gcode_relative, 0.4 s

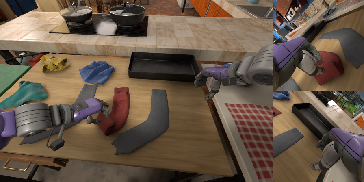R 479 -259 952, 0 0 -100, 98 19 0, 50, tips 15 15 124, 21 79 125, 4 80 125, -13 80 122. L 406 139 870, 18 -19 -97, -67 70 -26, 22, tips 15 -28 125, 21 -65 126, 4 -65 126, -13 -65 121. Base. Head 0 49. Camera 167 0 1305, 66 0 -75, 0 -100 0

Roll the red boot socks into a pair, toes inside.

T1 G91 G1 X0.0 Y0.0 Z0.0 A0.0 B0.0 C0.0 S49.6
T2 G91 G1 X-11.7 Y8.4 Z-9.5 A-2.5 B-2.3 C1.0 S42.0
T2 M100 (thumb) 0.0 5.4 0.0
T2 M100 (index) 0.0 -5.6 0.0
T2 M100 (middle) 0.0 -5.6 0.0
T2 M100 (ring) 0.0 -5.1 0.0
